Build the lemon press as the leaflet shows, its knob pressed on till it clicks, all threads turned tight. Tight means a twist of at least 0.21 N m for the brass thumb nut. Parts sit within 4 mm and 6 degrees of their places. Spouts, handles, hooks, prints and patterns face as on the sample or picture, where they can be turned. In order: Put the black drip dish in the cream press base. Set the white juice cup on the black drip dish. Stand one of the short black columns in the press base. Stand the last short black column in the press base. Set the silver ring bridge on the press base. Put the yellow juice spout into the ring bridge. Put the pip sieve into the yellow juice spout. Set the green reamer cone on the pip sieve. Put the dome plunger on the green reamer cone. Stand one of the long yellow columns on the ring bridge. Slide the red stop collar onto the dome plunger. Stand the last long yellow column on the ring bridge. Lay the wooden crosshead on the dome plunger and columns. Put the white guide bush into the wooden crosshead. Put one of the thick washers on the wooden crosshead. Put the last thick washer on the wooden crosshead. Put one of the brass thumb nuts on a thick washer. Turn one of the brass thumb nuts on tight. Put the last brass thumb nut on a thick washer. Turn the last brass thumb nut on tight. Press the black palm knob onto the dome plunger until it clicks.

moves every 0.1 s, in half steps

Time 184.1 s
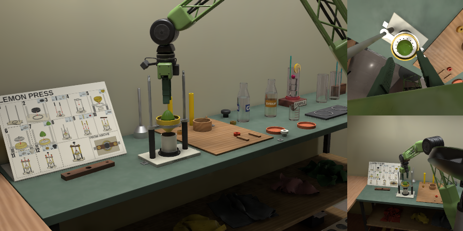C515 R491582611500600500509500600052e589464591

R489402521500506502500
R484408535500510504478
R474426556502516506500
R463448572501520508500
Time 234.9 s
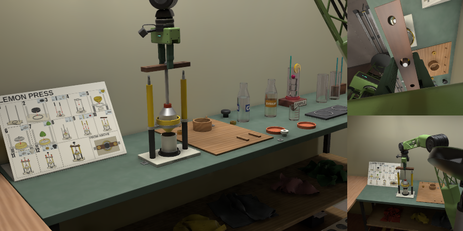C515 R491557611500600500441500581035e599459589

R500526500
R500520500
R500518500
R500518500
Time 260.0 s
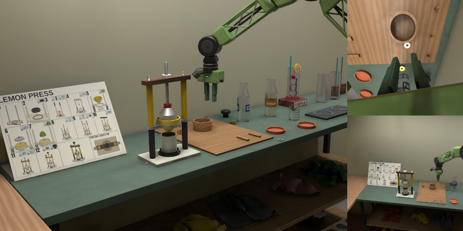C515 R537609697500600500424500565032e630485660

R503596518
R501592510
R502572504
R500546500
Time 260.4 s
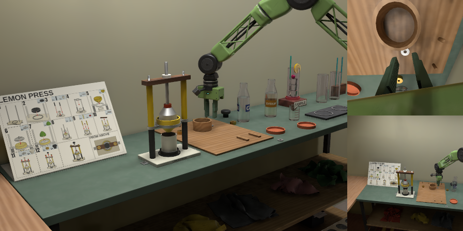C515 R537626699500600500424500565032e623493664

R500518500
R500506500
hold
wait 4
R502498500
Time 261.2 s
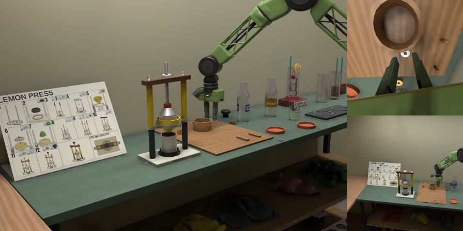C515 R537628699500600500424500565032e622494665

hold
hold
hold
R500510502
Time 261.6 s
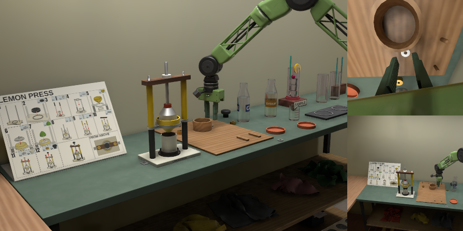C515 R537627699500600500424500565032e623494665

R498520502
R498532500
R498536500
R500532500
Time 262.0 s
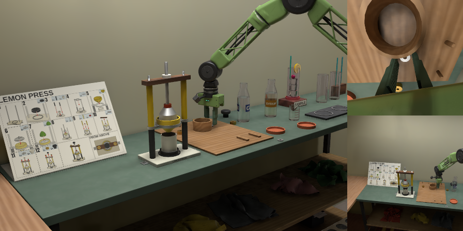C515 R537634699500600500424500565032e620497666

R500522500
hold
hold
R500502500500500500487
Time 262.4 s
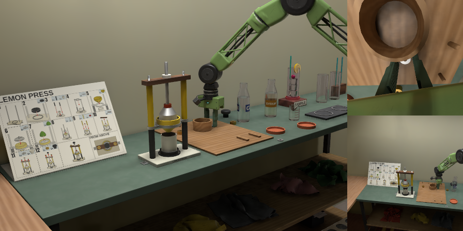C515 R537636699500600500424500565031e619498666

hold
hold
hold
R498498500
R500486500
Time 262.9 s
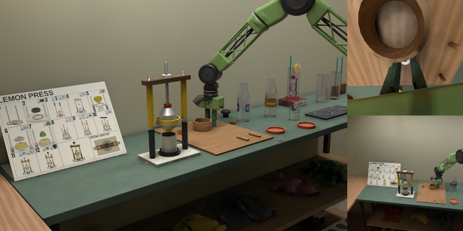C515 R537636699500600500424500565021e619498666

R500470500
R500440500
R500416500
R500398496
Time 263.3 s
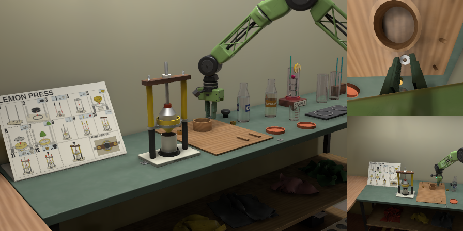C515 R537624699500600500424500565021e624493664

R496392494500498500500
R493394484
R490396475500496500500
R484400463500494500500
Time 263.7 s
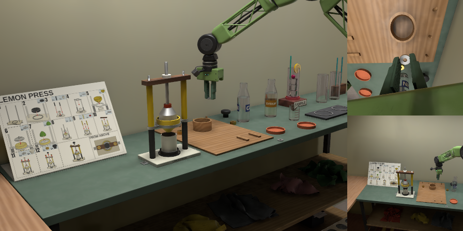C515 R536601696500600500423500564021e631484659

R481406453500492500500
R476414442500490500500
R472420432500490498500
R467430424500488498500
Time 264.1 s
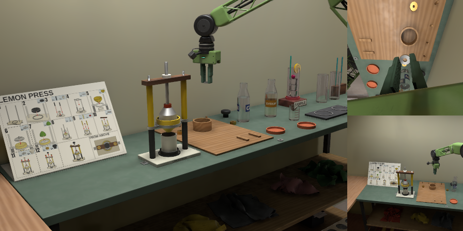C515 R531582684500600500419500559021e634479651

R465438418500488500500
R466446414500486500500
R464454409498486500500
R462456407498486500500
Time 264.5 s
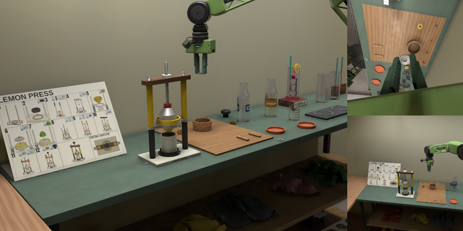C515 R524570666500600500414500550021e633478641

R462456407500486500500
R462456407500486500500
R462456407500486500500
R462458407500486500500
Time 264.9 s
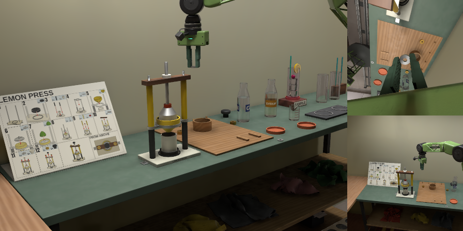C515 R516561646500600501409500541021e629480631

R462458407498486502500
R464464411498486500500
R467468420500486500500
R474480438500490500500
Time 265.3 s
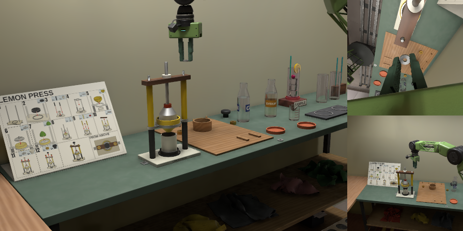C515 R508553627500600500405500531021e623484622

R484490463500494500500
R491500483
hold
hold
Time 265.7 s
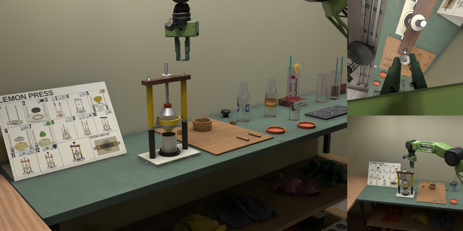C515 R506552622501600501404500529021e621486619

hold
hold
R500512500
R502526500
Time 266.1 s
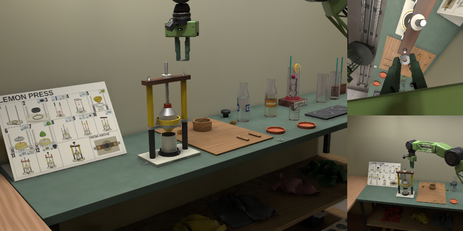C515 R506552622500600500404500529021e621486619

R502536500498500502500
R500534500
R500528502500500500500
R498522500
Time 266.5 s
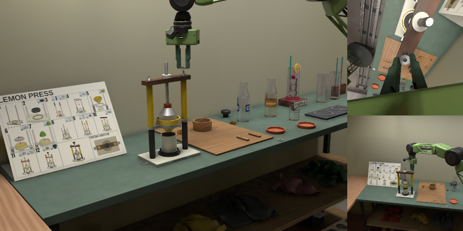C515 R506559622500600500404500529021e621486620

R500518500
R502516500
R500518500
R500514500
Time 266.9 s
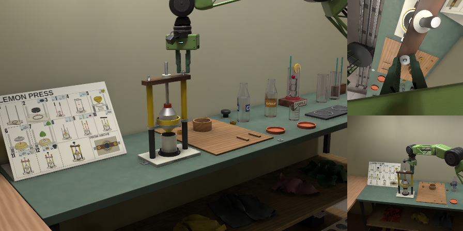C515 R506563622500600500404500529021e621486620

R500508500
hold
hold
R500500500500500500506
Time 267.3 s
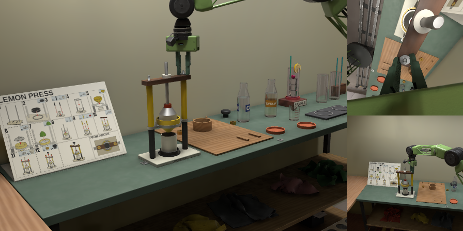C515 R506564622500600500404500529021e621486620

hold
hold
hold
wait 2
R500486500
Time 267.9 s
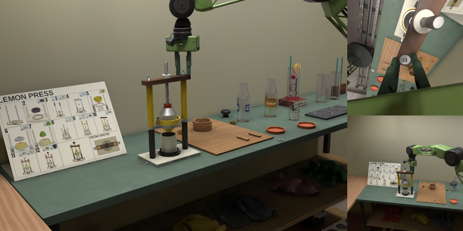C515 R506564622500600500404500529027e621486620

R502468500
R506444500500498500500
R514432503500496500504
R532446508500490500500
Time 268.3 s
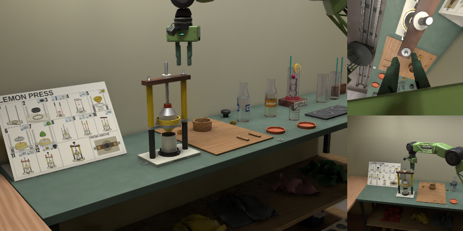C515 R507554622500600500404500528029e623484620

R549472513500484500500
R569508519500478500500
R585538522500474500500
R589558522500474500500
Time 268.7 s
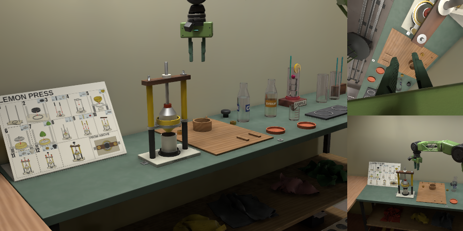C515 R521554626500600500401500513031e636474621

R585568522500474500500
R581574521500474498500
R579574521500474498500
R579574521500474500500
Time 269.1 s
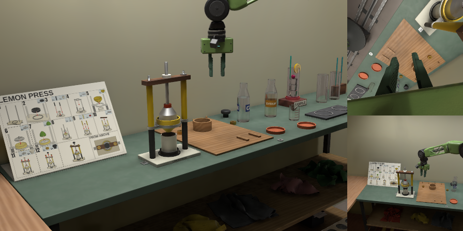C515 R539570631500600500400500493031e647466623

R579574521500476500500
R581574521500476500500
R579576519500476500500
R581574519500476500500
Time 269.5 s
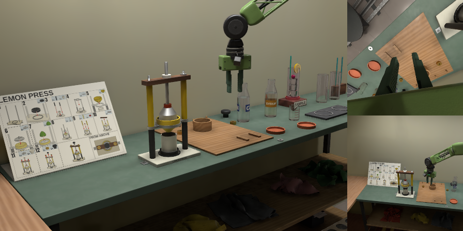C515 R556586635499600499403499475031e654462626

R579574521502474498500
R579576521502474498500
R579574519500476500500
R579574519500476500500
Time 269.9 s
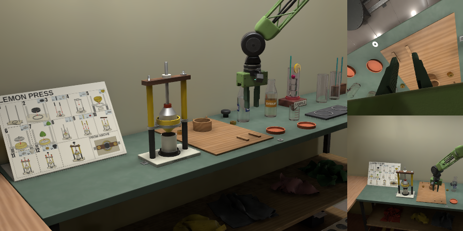C515 R573602640500600500409500458031e657460628

R579574521500474500500
R579576521500474498500
R579574521500476498500
R575572519500478500500
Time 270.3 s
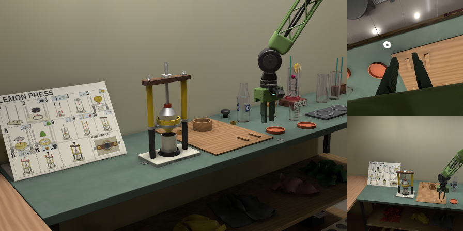C515 R590618644500600500419500441031e656461632

R571564519500478500500
R553548514500484500500
R532530508500490498500
R516514505
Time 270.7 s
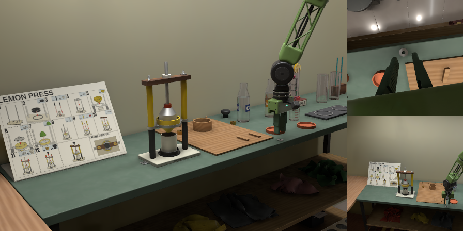C515 R601629647500600500427500432031e653463636

hold
hold
hold
R498510498
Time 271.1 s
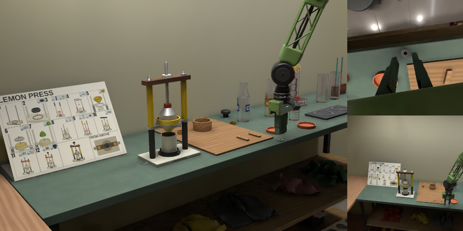C515 R602630647500600500427500432031e653463636

R498520498
R498530500
R500534500
R500530500
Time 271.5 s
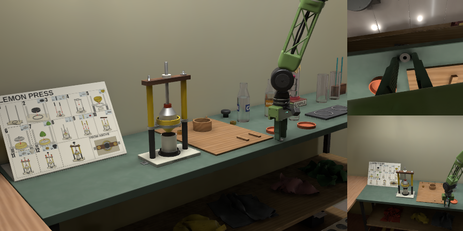C515 R601636647501600500427500432031e648467637

R500518500
R500508500
hold
hold
R500504500500500500490
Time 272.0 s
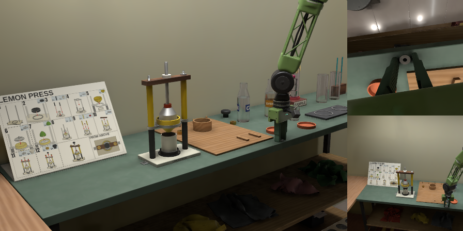C515 R601637647500600500427500432031e646468638

R500504500500500500490
R500502500500500500490
hold
hold
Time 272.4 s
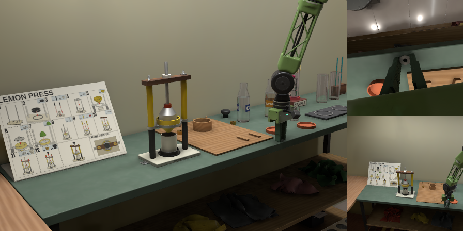C515 R602638647500600500427500432022e646468638

R498500500500500500497
R498492500
R500478500
R496454500500498500500
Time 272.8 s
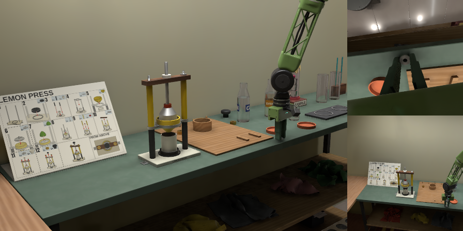C515 R601635647500600500427500432021e647467637

R484430497
R468414494500498500500
R452408493500496500500
R438412492
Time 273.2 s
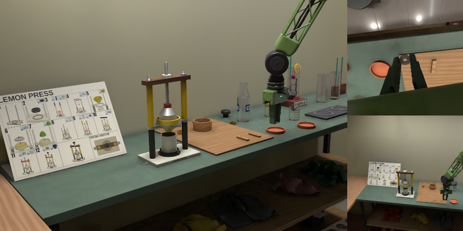C515 R593616646500600500429500430021e659460633

R428418491500498500500
R420426491500496500500
R417430489
R415432488500498500500
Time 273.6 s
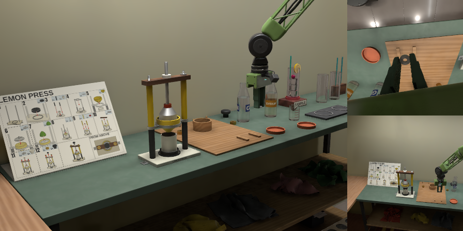C515 R577600644500600500430500429021e661459630

R413436488500498502500
R411438488500496502500
R411438488500496500500
R411438488
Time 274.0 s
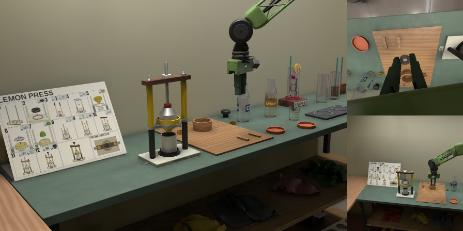C515 R558586641501600500432501427021e656461628

R411436488500498500500
R413436488500496502500
R411438488
R411438488500496500500
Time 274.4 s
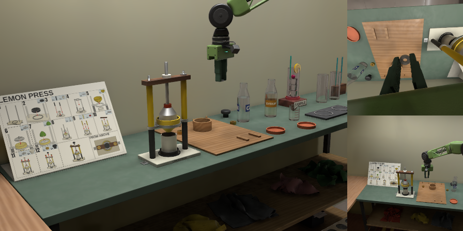C515 R539572638500600500433500426021e647466627

R411438488
R411438488498498500500
R411436488498496502500
R410440490
